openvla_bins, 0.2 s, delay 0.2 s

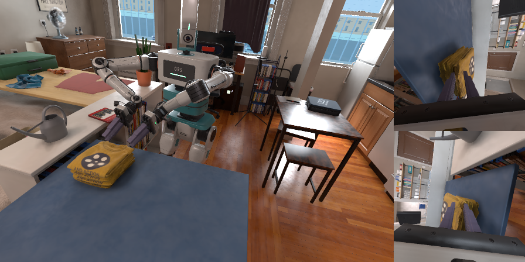R -444 29 953, -40 76 -52, 2 57 82, 26. L -314 56 931, -54 69 -48, -2 -58 -82, 26. Base. Camera 1442, 9 -86 -51

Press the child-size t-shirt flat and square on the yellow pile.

128 127 129 128 128 128 52 128 127 129 128 128 128 51 128 128 128
